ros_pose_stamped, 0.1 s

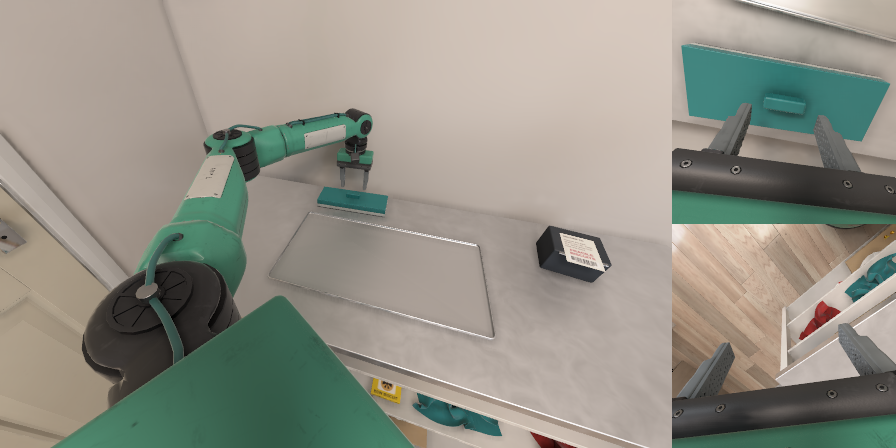R 430 -444 266, 0 0 -100, 0 100 0, 110. L 654 573 87, 0 0 -100, -54 84 0, 66. Base. Head 48 41. Camera 111 63 548, 51 56 -66, 74 -67 0
right_pose: {position: {x: 0.4301, y: -0.4439, z: 0.2659}, orientation: {x: 0.000, y: -1.000, z: 0.000, w: 0.001}}
right_gripper: {position: 0.1100}
left_pose: {position: {x: 0.6542, y: 0.5729, z: 0.0872}, orientation: {x: -0.281, y: 0.960, z: -0.001, w: 0.001}}
left_gripper: {position: 0.0663}
base: {forward: 0.0000, left: 0.0000, turn_left: 0.000}
head: {pan: 0.836, tilt: 0.712}

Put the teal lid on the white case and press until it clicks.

right_pose: {position: {x: 0.4302, y: -0.4439, z: 0.2655}, orientation: {x: 0.000, y: -1.000, z: 0.000, w: 0.001}}
left_pose: {position: {x: 0.6543, y: 0.5728, z: 0.1312}, orientation: {x: -0.281, y: 0.960, z: 0.000, w: 0.000}}
head: {pan: 0.835, tilt: 0.712}
